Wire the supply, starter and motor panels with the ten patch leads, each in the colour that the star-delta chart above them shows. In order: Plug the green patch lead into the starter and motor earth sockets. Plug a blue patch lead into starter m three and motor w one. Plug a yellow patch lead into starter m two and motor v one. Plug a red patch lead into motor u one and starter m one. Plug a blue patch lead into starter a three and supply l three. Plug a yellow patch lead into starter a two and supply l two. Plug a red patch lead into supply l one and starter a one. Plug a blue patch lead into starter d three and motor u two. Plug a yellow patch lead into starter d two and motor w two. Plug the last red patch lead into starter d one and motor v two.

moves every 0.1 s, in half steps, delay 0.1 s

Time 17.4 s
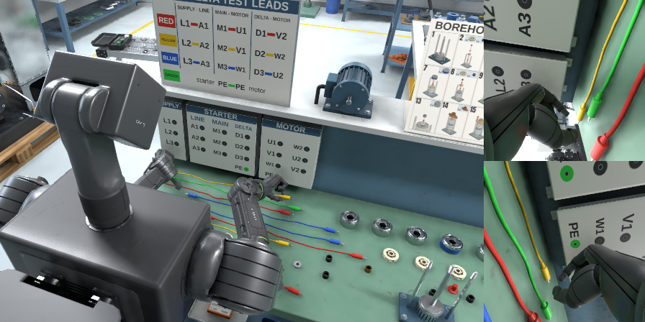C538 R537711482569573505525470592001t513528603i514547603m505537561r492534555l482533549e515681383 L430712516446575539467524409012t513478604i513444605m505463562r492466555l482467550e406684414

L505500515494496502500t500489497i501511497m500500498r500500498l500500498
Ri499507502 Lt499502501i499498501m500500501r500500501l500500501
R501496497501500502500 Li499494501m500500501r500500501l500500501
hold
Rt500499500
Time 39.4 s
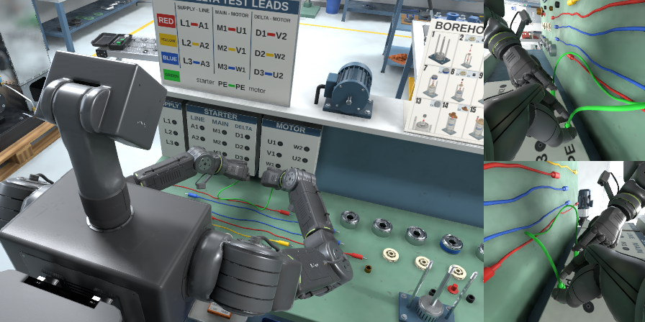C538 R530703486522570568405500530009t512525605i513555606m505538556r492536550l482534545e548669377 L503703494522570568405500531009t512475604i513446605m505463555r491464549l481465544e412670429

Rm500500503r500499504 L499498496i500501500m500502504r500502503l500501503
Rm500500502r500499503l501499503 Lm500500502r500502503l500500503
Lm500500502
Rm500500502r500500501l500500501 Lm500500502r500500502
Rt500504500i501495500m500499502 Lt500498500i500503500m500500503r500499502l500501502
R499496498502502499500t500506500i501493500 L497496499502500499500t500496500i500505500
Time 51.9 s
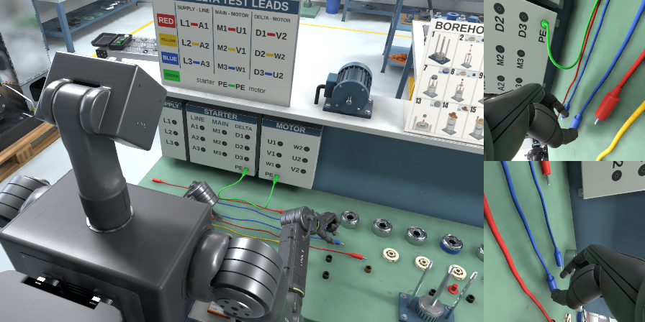C538 R572716440563576484529496596011t513523604i513556605m506537562r491534556l482532550e525694352 L464716474450584523469508405011t513478604i513444606m506463562r492466556l483467550e422692393

Re512498498 L497518499
R497508499
hold
Rt501501500i500499500 Lt501497500i500503500
Rt502503500i500497500 Lt501495500i500505500
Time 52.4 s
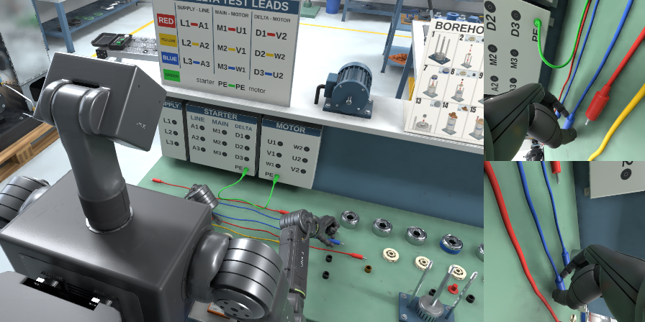C538 R572719440562576484529497596010t511524604i513556605m506537562r491534556l482532550e526693352 L464718474450584523468507406011t511477604i513444606m506463562r492466556l483467550e421692395

Li500506500
Ri500496500 Lt502496500i500506500
Rt502504500i501495500 Lt503496500i501506500
L497502499t503496500i501507499
R499502498i501494500 Lt503499500i501504499
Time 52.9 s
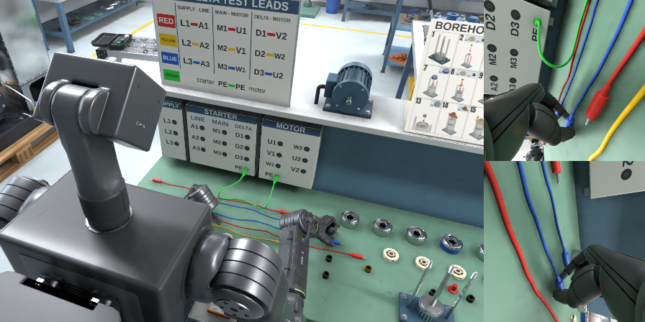C538 R572719440562576484529497596007t511525604i513554605m506537562r491534556l482532550e526693352 L464718474450584523468507406004t510473604i513450606m506463562r492466556l483467550e421692395

Rt501503501i501494500 Lt502494498i501508497m500500499r500500499l500500499
Rt501503501i501493500 Lt503490497i502512496m500500497r499500497l500500498
Rt501504500i501491499 Lt503489496i502512495
Ri501492498 Lt503488497i502512496m500500497l500500498
Rt502507497i502488496m500500498r500500498l500501499 Lm500500497r500500498l501500498
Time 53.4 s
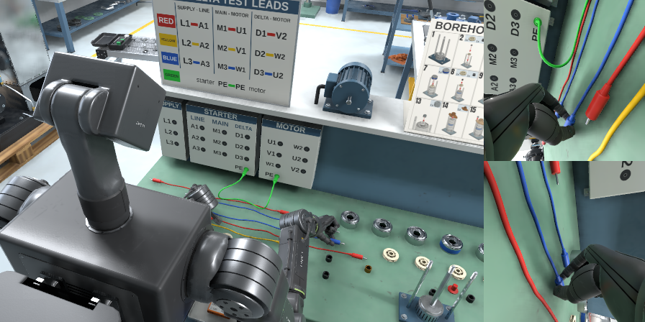C538 R572718440562576484529496596003t511528605i513551607m506537562r491534556l482532550e526693352 L464718474450584523468507406002t511472604i513452606m506463560r491466553l482467548e421692395

Rt503512496i503485494m500500497l501500498 Lt503489497r500500498
Rr500500497
Rt502513496i503485495m500500497l501500498 Lm500500497r500500498l500500498
Rr500500498l501500498
Rm500500497r500500498
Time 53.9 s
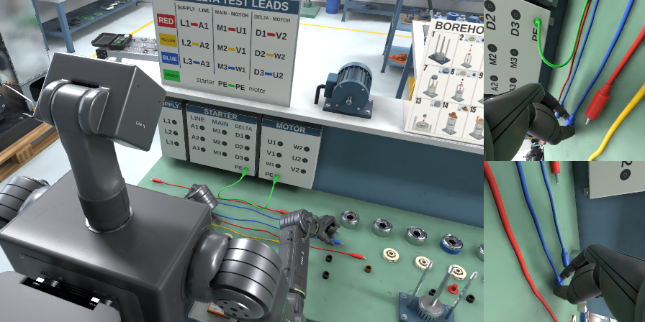C538 R572718440563576484529496596001t512529604i513550606m506537559r491534553l483533548e526693352 L464718474450584523468507406002t511472604i513452606m506463556r492466551l483467546e421692395

Rr500500498l500500498 Lm500500498r500499498l500499498
hold
Rm500500498r500500498l500500498
hold
R497492499504500501500m500500498r500501498l500501498 L499490498504500499500m500499499r500499499l500499499
R495472497510500499500 L501470496511500496500
R491448499515494495500m500501498r500501498 L503448497515506495500t502491497i502511496
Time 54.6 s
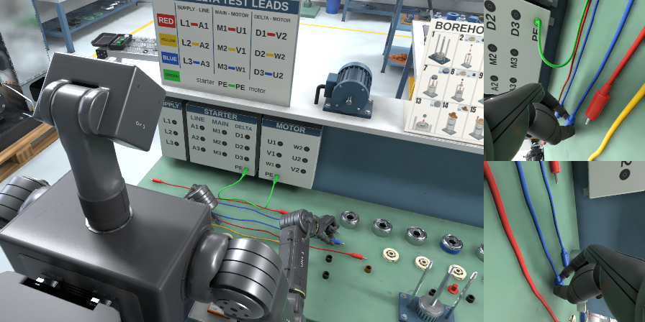C538 R572718440563576484529496595001t512529605i514549607m506537555r492534549l482533544e526693352 L464718474450584523468507406002t511472604i513452606m506463553r492465548l482466543e421693395

R484432501516482492500t502509497i500489496r500501499l500501499 L503434497518518496500t501494499i501507498
R479430507514470491500t502506498i500492497m499500500l500501500 L504432499515530499500t501495499i501506498m500501502r500500501l500500501
R477440512508460491500t502507498i500491497m500499502r500501501l500500501 L505438503511540503500t501493498i501507498l500501502
R475448514503454491500t502510497 L506446506508544506500t501491497i501508497
R474452517501452491500t502511497i501490497m500500501 L507452508507546508500t501490497i501509497l501500500
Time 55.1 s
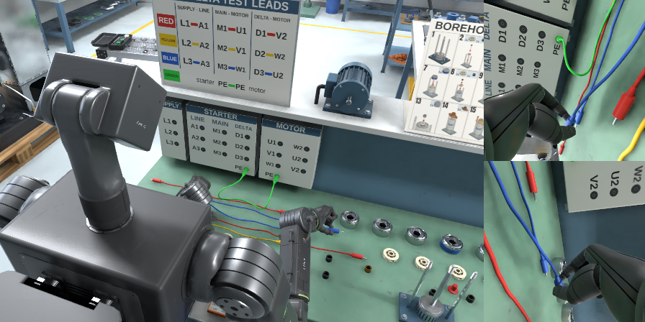C538 R569707442567574500515485598002t512528605i514549606m505537554r492535548l482535543e529693347 L466707475456581538455517412003t511473605i513452606m506463554r492465548l482465543e416694394

R474452517501452491500t502512496i502489496m500500499r500500499l500501500 L506452506507548508500i502510496m500499499r500499499
R476450516502452493500t501513496i502487496l500501499 L506452506506548506500t502489497i502511496l500499499
R475450514504452492500t501514496i502486495m500501498r500501498 L504452507506548506500t502488497i502512496
R475450514504450492500t501513496 L504452507506548506500t502488496
R475452514501450491500 L503452508506548506500
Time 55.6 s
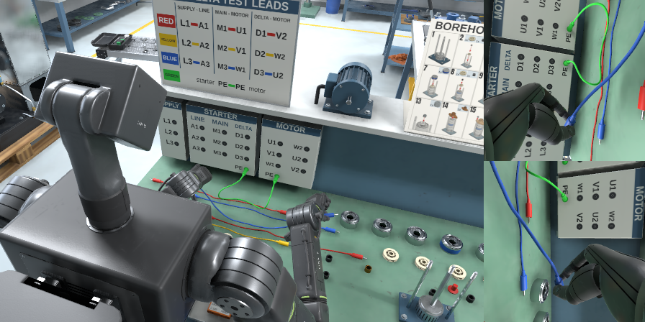C538 R564697446567570524481485597001t512529605i513549606m506537554r492536548l481535543e541689342 L468697477468577555428518433003t511472604i514452606m506462553r492464548l482465543e406692400

R478452516501452491500 L503452509506548506500
R476452516502452493500 L503452509506548506500
R477452518502450493500 L503452509504548507500
R473456521500450494500 L506456511504548505500
R469462527498450494500 L509464514500548506500
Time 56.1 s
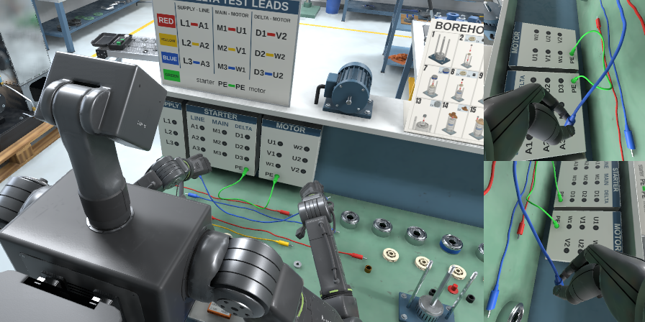C538 R559687451559566547449486585002t512529605i513549606m506538553r492536547l481535543e555679340 L470687479485573567409516462003t511472604i513452606m506462553r492464548l481465543e396687409

R458474537496452495500 L513476521496548508500
R446488547492452496500 L518490528492546509500
R433504560487454498500 L522504535489546510500
R422516570483456499500 L526516540485544511500
R416522576481456500500 L528524546483542512500
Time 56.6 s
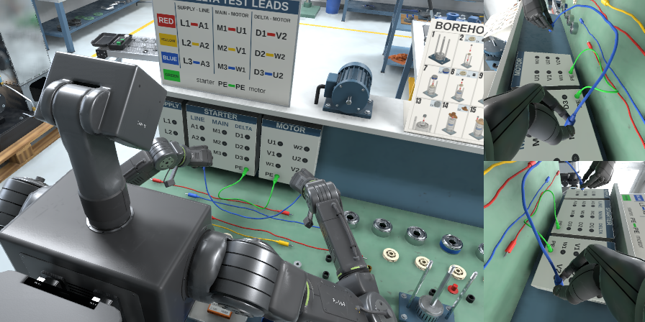C538 R550683460543566562423492563002t512529605i513549606m506538553r492536547l481535543e563669348 L474683484503574567401509494002t511472604i513452606m506462553r492464548l481465543e390678420

R413526579481456500500 L530528545483542512500
R415524574481458500500 L529526543484540509500
R425522567484464501500 L527524537486534509500
R443516557487472500500 L523518532489526506500
R464512545492482501500 L518512530493518504500
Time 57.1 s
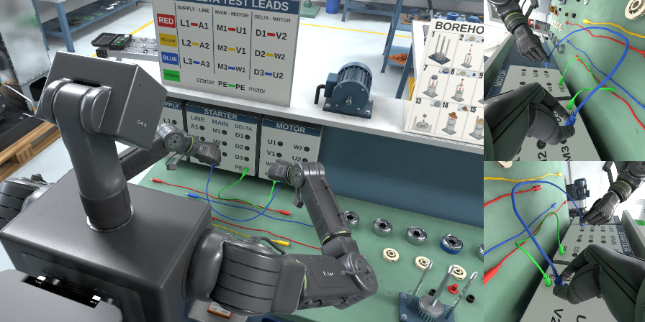C538 R533689476525574562408499539002t512529605i513549606m506538553r492536547l481535543e557666369 L480689493514582556403501523002t511472604i513452606m506462553r492464548l481465543e396668430

R483508539496490499500 L514508531
R497506537 L511506532
R503504528500498500500 L509504527
R504502518t501512496i502487496 L506502517t501492498i501509497
Rt501511496i502489496 Lt501494498i501508497
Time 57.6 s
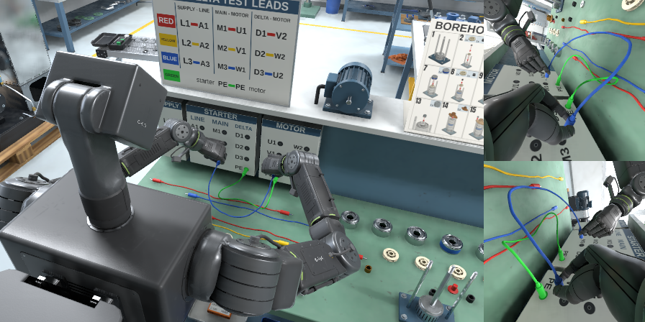C538 R529691485520577561405500531002t512529605i513549606m506538553r492536547l481535543e552664380 L484691499517584552405500530002t511472604i513452606m506462553r492464548l481465543e403664434

Rt500507498i501492498m500499501 Lt501495499i501506498m500501501r500501501l501501501
Rt501507498m500499502r500499501l501499501 Lm500501502
Rt501508498i501493498r500499502 Lr500501502l501501502
Rm500500502l501499502 Li501505498m499500502
Rm500500502r500500502
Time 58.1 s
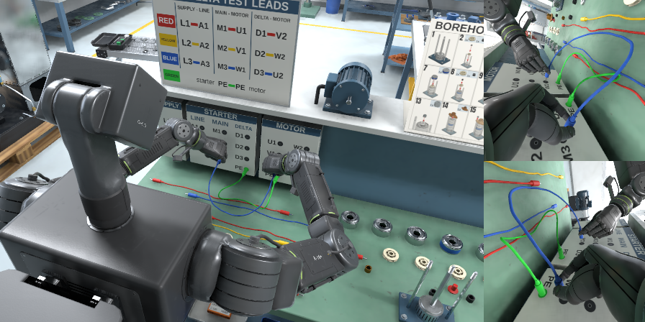C538 R529691486520577561405500531002t512528605i513549607m506537554r492535548l482534544e551663381 L484691501517584552405500530003t510473604i513452606m506463555r492465549l482466544e404663434

hold
hold
R499496498498500501500 L499498498496498501500
R499496498496498501500 L502496499494494502500
R500496500496498501500 L504496501492492503500
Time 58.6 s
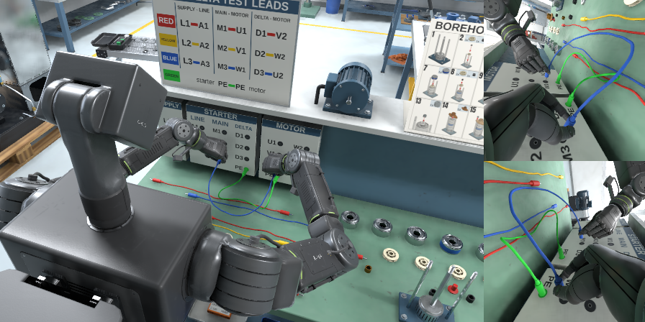C538 R529691486519577561405500531002t512528605i513549607m506537556r492535550l482534545e551663381 L484691501516584551404500530003t510473604i514452605m505463556r492465550l482466545e404663434

R500496500496498501500 L505496503492490503500
R501498502 L503496503
R502498506 L504498505
R501498508 L503498508
R501498508 L503498508
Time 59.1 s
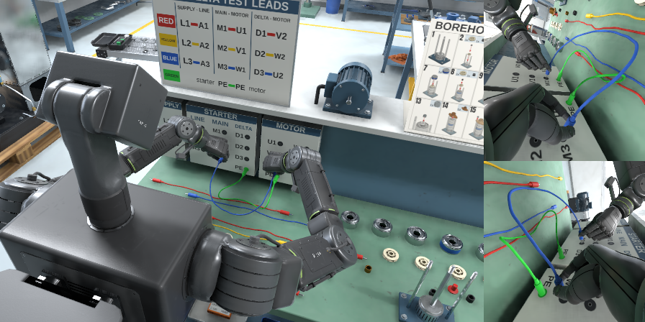C538 R530691487518578559404500530002t512528605i513549607m506537556r492535550l482534545e550662382 L485691502513587549403500525003t510473604i514452605m505463556r492465550l482466545e407662435

hold
R501498502
hold
hold
hold
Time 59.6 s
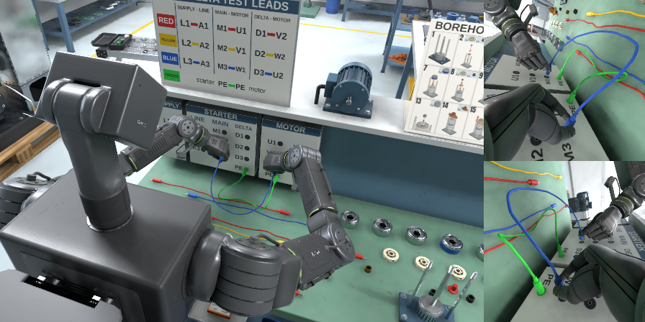C538 R530691488518579559404500530002t512528605i513549606m506537556r492535550l482534545e550662383 L486691503512586549403500525003t511473604i514452605m505463556r492465550l482466545e408661436

hold
hold
hold
hold
hold
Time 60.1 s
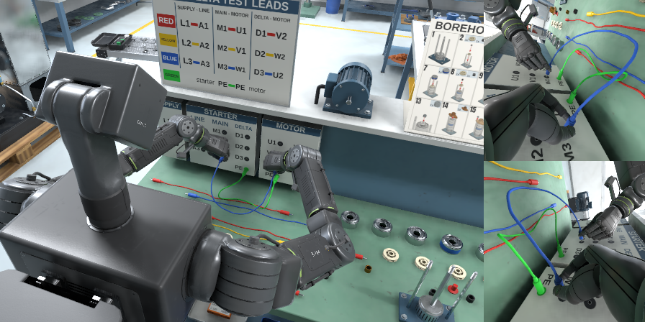C538 R530691488518579559404500530002t512528605i513549606m506537556r492535550l482534545e550662384 L486691503512586549403500525003t511473604i514452605m505463556r492465550l482466545e408661436

hold
hold
hold
hold
hold
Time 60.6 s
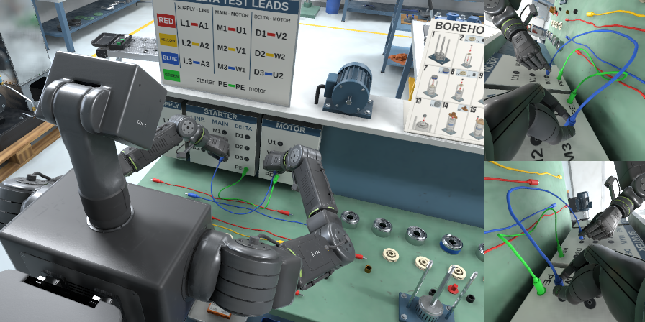C538 R530691488518579559405500530002t512528605i513549606m506537556r492535550l482534545e550662384 L486691503512586549403500525003t511473604i514452605m505463556r492465550l482466545e408661436

hold
hold
hold
hold
hold
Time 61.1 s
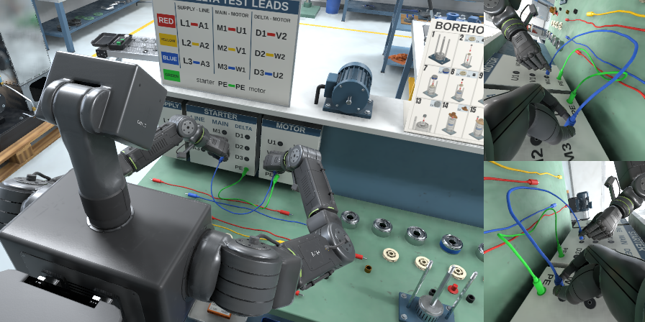C538 R530691488518579559405500530002t512528605i513549606m506537556r492535550l482534545e550662384 L486691503512586549403500525003t511473604i514452605m505463556r492465550l482466545e408661436

hold
hold
hold
hold
hold
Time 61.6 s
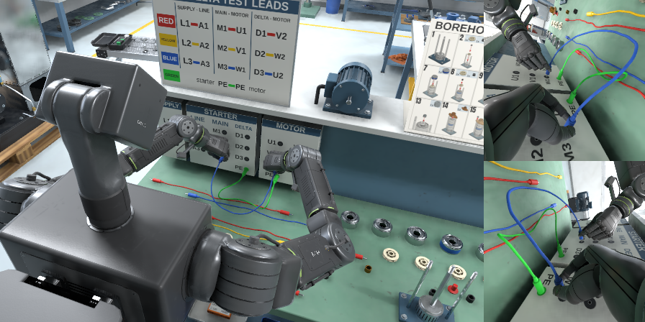C538 R530691488518579559405500530002t512528605i513549606m506537556r492535550l482534545e550662384 L486691503512586549403500525003t511473604i514452605m505463556r492465550l482466545e408661436

Lt502493498
Rt499508498
hold
hold
Ri501491497
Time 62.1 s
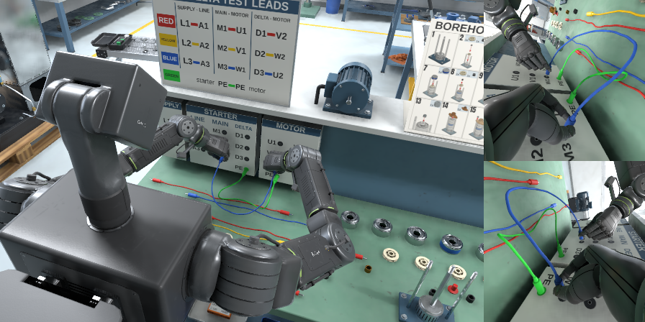C538 R530691488518579559405500530002t512528605i513549606m506537556r492535550l482534545e550662384 L486691503512586549403500525003t511472604i514451606m505463556r492465550l482466545e408661436

Rt501510497i502489497 L500498500t501492498i501507498
R501498502i502490497m500500499r500500499 L499498503500502500500i501508498m500500499
R501498504l500501499 L500498506r500500499l500500499
R501498508 L501498508
R501498510t500512496i501488496m500500498r499500499 L501500510t501491497m500500499l500499499
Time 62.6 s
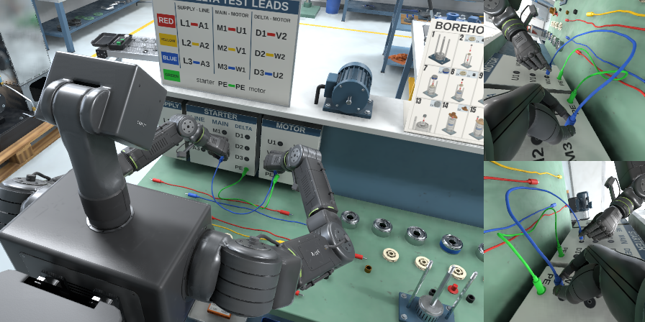C538 R530691488518579559405500530002t512528605i514549607m506537555r492535549l482534545e549662384 L486691503513587548403500526003t511472604i514452606m505463555r492465549l482466545e409661436

Rt500514495i502486495r499501498l500500499 Lt501490497i502510497r499499499l500499499
Rt499515494i502484494 Lt500488496i502511496m500500498r499499498
Rt500517494i503483493m500500499l500500499 Lt500487496i502513495
Rt501518493i503481492 Lt499485495i501515494l500500499
Lt500484494i502516494m500499499
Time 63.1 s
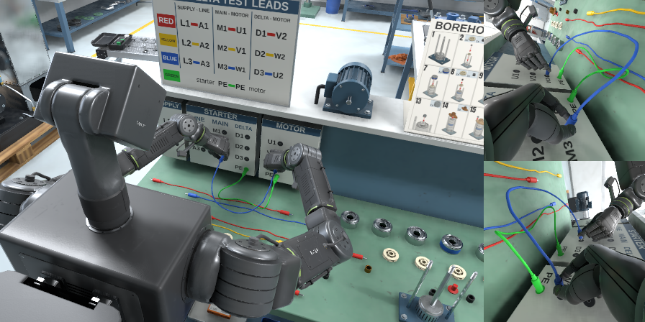C538 R530691489518579559404500530001t512529604i514549606m506537554r491536547l482535543e549661385 L486691504513587548403500526002t513472604i514452606m505463553r491464548l482465544e410660436

Lt500483494
hold
hold
hold
hold
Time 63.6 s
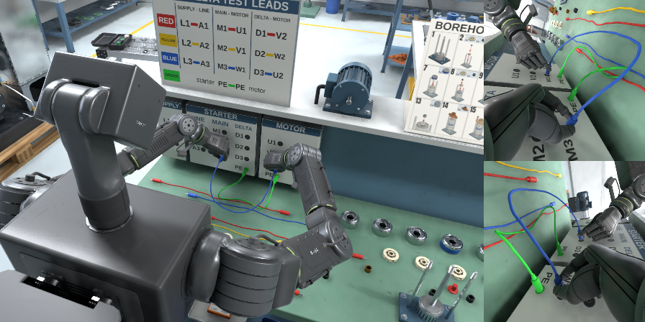C538 R530691489518579559405500530001t513529604i514548606m506537553r491536547l482535543e549661385 L486691505513586549403500526002t512471604i517452606m505462553r491464547l482465543e410660436

hold
hold
R499500498t500512496i501488496 L501498496t501489496i499511495
R499500496t500503499i500497499 L500498494t500497499i499503499
Rt500499500i500501500 Lt500501500i500499500
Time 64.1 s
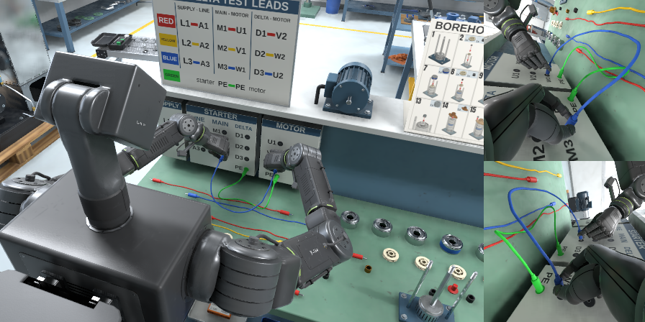C538 R530691489518579559405500530001t512529604i513549606m506537553r491536547l482535543e549661385 L486691505513586549403500526002t512472604i516452606m505462553r491464547l482465543e410660436

Rt500499500i500501500 L498500494t500501500i501499500
R498500494502500499500t500498500i500502500 L497500491506502498500t500502500i501498500
R497500491506500498500t500498500i500502500 L494502489511504496500t500502500i501498500
R496500487509500497500t500496500i500503500 L492502484520504496500t500503500i500497500
R494502483513502496500t500497500i500503500m500500501r500500501l500500501 L492504482525504494500t500502500
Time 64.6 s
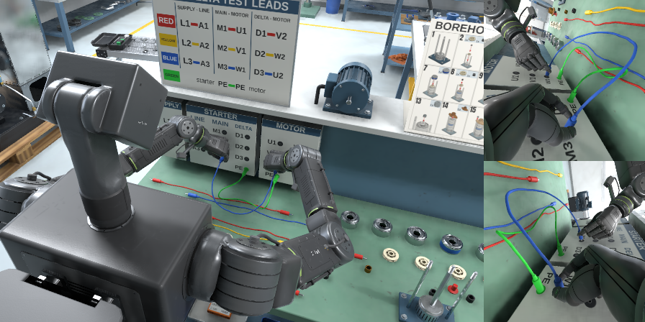C538 R530691489518578560405500530005t512526605i513551606m506537553r491536547l482535543e549662384 L486691504514585551404500527006t512474604i517449606m505462553r491464547l482465543e408661436

R494502483515502495500t500500499i500502499m500500502r500498503 L491504480529506492500t501500500i498497499m500501504r500501504l501502502
R496504482513502496500t500502500m500499506r500499503l501498505 L491504480528506491500t501498500i498499499m500500505r500501503l501502505
R497502484511502496500i499500499m500500504r500499505l500499503 L492504484525506492500i498500499m500500505r500502506l500501503
R496500489509500497500m500500502r500499504 L495502485519504494500t500499500i497500500m500500505l500500502
Rm500500502r500500503l500500501 L497502491m500501504r500501504l500500501
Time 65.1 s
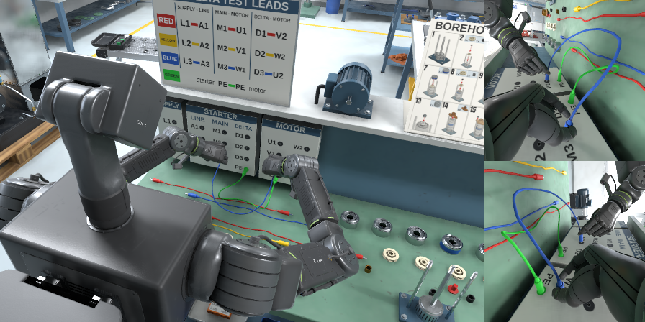C538 R530692486522571566405500531007t512525604i513554605m506537558r491535551l482533547e551665379 L485692501520574565405500530007t512474604i515447605m505462557r491466551l482467546e400668431

R499500496504500499500i500499500m499501503r500500502 L498500494506502498500i499500500m500501503
Rr500500502l501500501 Li499501500m500501502l500500501
Rm500500502l500500501 Ll500500501
Rl500500501 Lm500500501l500500501
Rl500500501 Ll501500501
Rt500505500i500495500m500500501l501499502 Lt500496500i501506500l501500502
L499500498502498499500
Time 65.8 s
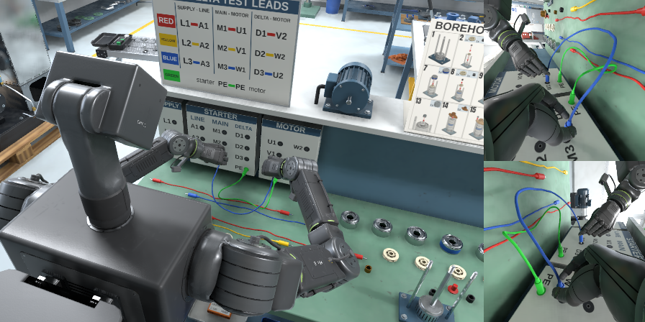C538 R530692486522569568405500531006t513526605i513553605m506537561r491534555l481533549e552666377 L484692500522570568405500531006t512474604i513447606m505464562r491466555l482467548e399669430

Rt500505500i501495500 Lt500496500i501506500
Rt500505500i501494500 Lt500496500i501506499
Rt500505500i501495500 Lt500496500i501506499
Rt500502499i500497499 Lt500499500i500503499
Rt501507497i501494497m500500499r500500499l500501499 Lt501495498i501506498m500500499l500500499
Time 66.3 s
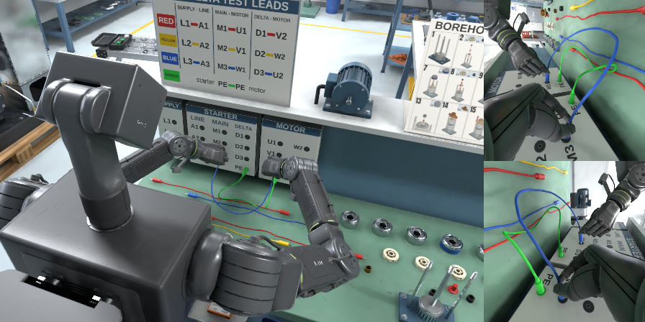C538 R530692486522569568405500531000t513531605i514547606m505537562r491534555l482532550e552666377 L484692500522569569405500530000t512470605i514454606m505464562r491466555l482467550e399670430

Rt501511495i502489495m500500497r500500497l501500498 Lt501490496i501510496m500500497r500500498l500500498
R500496500t501513495i502488495 L500498500t501488495i502512495
R500494500i502487496m500500497l501500498 L501494502t501488496i502513495m500500497r500500497l501500498
R501494504i502488495m500500497r500500498l501500498 L499494504m500500497l501499498
R503496508r500500498 L501496508r500500498
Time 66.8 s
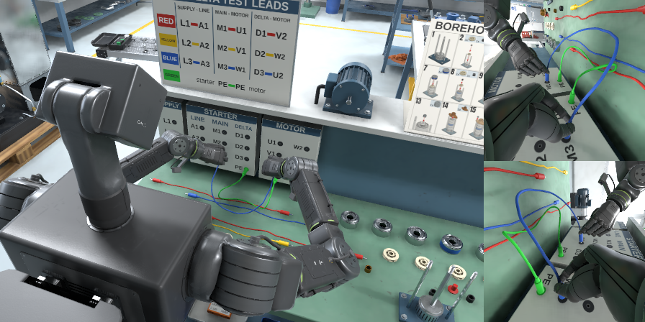C538 R530692486522569568405500531000t513532604i514547605m505537559r491534553l483533548e552666377 L484692500522569569405500530000t513469604i514455605m505463559r491467553l482467548e399669430

R504498511i502488495m500500497r500500498l500500498 L502498514m500500497r500500498l500500498
R505500515 L504500518
R506502519m500500498r500500498l500500498 L504502520m500500498r500500498l500500498
R507504521m500500498r500500498 L505504522m500500498r500499498
R507504521 L504504524
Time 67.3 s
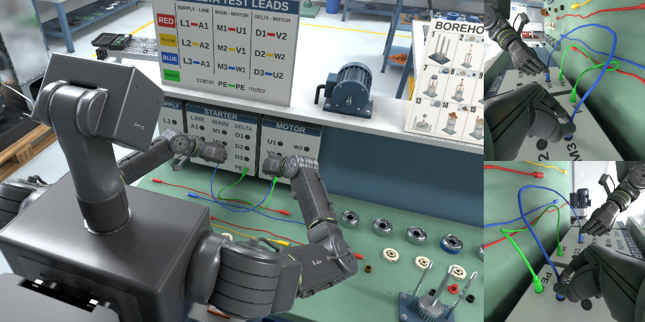C538 R530691486522569568405500531000t514532604i514546605m505537556r492534551l482533546e551665379 L485691501522569569405500531000t514470604i514456605m505463556r491467551l482467545e401668431

L503504522
Rm500501498r500501498l500501499 Lm500499498r500499498l500499499
hold
hold
hold
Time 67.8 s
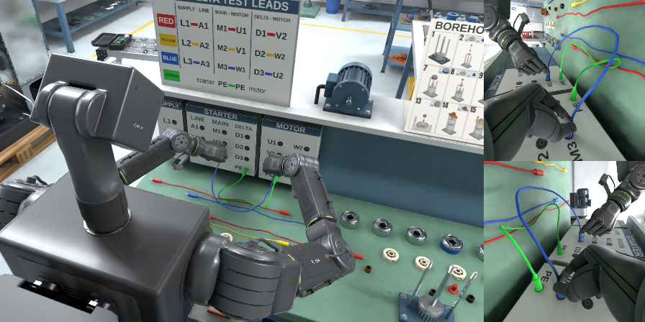C538 R530691488522570568405500531000t515532604i514546605m506538553r492534548l482533544e550665380 L485691502522569569405500531000t515470604i514456605m505462553r492465548l482466544e402668431

hold
hold
R503502508 L499504509
R501502504 L497504505
R499500498 L498502501
R499500496r500501500l500501500 L497502497t500488496r500499500l500500499
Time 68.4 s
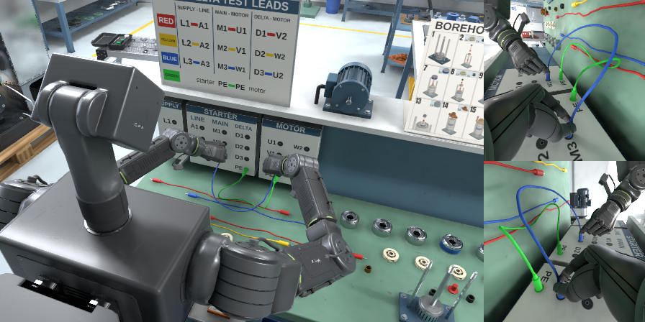C538 R530691488522569568405500531000t514532604i514546605m506538552r492535548l482534544e550665380 L485691502522569569405500531000t514470604i514456605m505462552r492465547l482465543e401668431

Rt500507497i501493497m500499502r500500501l500500501 Lt499493497i501506497m500500502r500500501l500500501
R499498498500500500500t499498499i499502499m500499503r500499505l500499503 L497500499t499501499i500496499m500501506r500501505l500500503
Rt499491500i499509500m500497507r500499504l500499506 Lt499507500i499489500m500502507l501502506
R499496498t499490500i499510500m500499508 L497496499t499508501i499489501m500501507
R497486491t499491501i499509501r500500502 L495486491t499507501i498490501r500500502
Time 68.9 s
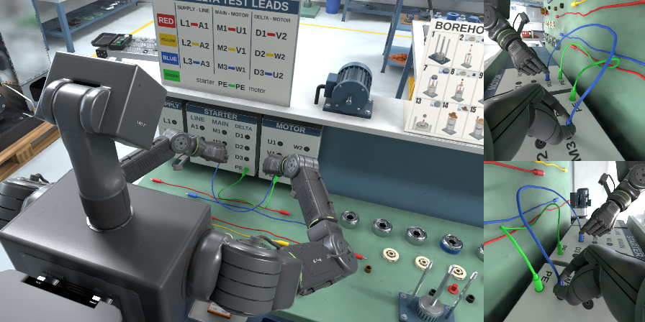C538 R530692488522570568405500531003t513528604i513551605m506536557r492534552l482533548e551665379 L485692502522569569405500530004t513473604i513449605m505464559r492466552l482467547e400668431

R495476478t500496500i500504500 L491476480t500503500i499496500r500500502
R494472458t500499500i499500500r500500502 L479472463t500501500i500499500m500500501l500500501
R498474435500502500500t500501500i500499500r500500502 L465474446499498498500m500500501r500500502l500500501
R498486410499508504500 L443486428497492497500
R498502393499516509500r500500502 L424502416494484494500
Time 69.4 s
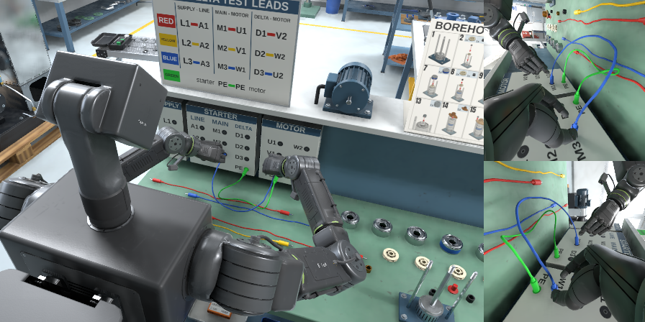C538 R530687481523569568405500532011t513522604i513557605m506536562r492534554l482533550e554666375 L481688496522569569404500530012t512478604i513443606m505464562r492466554l482467550e395669429

R499518382500524513500r500500501 L410518407492474490500
R500530380499530515500 L403530406490468489500
R500536378499534515500 L400538407490464489500
R500540380497536518500e496538379 L400540409490460489500
R499540382499540515500e481540378 L401540411490458489500
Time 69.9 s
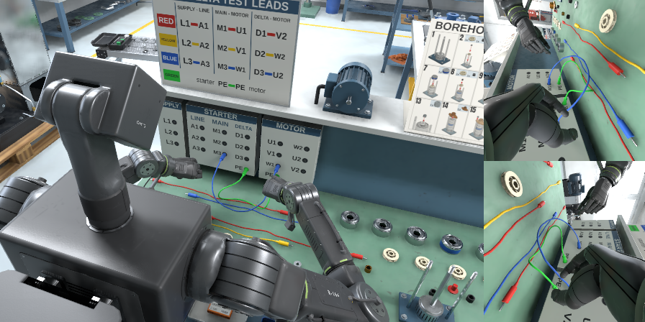C538 R530692457529572563413492549011t513523604i513556605m506536562r492534555l482533550e561671352 L462692478513572568401508510012t512478605i513443606m505464562r492466555l482467550e376677415

R500540386499542515500e464542379 L403540412492456488500
R501536394499546511500 L412536419492452490500
R500532405501546508500 L421534427496450493500e487538365
R500528422502548506500 L434528440497450497500e515544373
R501524434501550502500 L443524449500448500500e534544379
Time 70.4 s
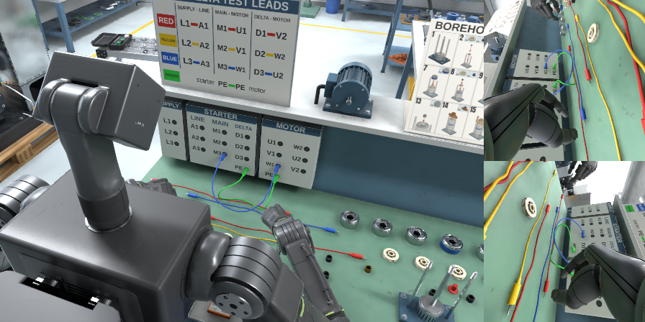C538 R530700435539575553432485572011t513523604i513556605m506536562r492534555l482533550e553680328 L444700462497575566404516478012t512478605i513443606m505464562r492466555l482467550e364683389

R502522442500550500500 L450522456500448500500e549540387
R501520445500550500500 L455520458501446502500e559534392
R499518448500550500500 L455520460501448502500e566528394
R499518448500550500500 L457518459501448502500e572522398
R499520448502550499500 L457518459501448502500e573516402
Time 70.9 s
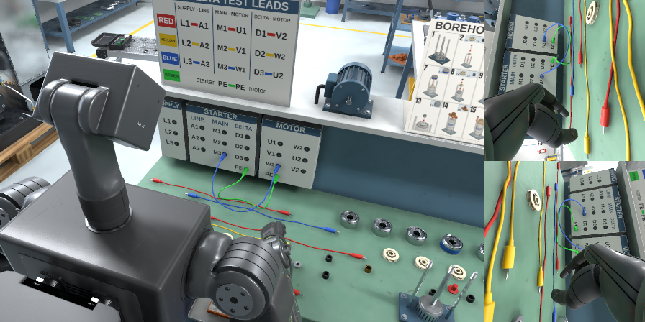C538 R531704423553576538461483590011t513523604i513556605m506536562r492534555l482533550e534689316 L433704453475575561417516446012t512478605i513443606m505464562r492466555l482467550e372691366

R499520448500550500500 L457518459501448502500e562508419
R499520448499548498500e400510472 L458520461500448500500e541500440
R499518452497548499500e422504481 L460520463498448501500e537500452
R496520463496548499500e439506499 L468520466497448503500e554504459
R496520474492548501500e437510519 L479520469493450504500
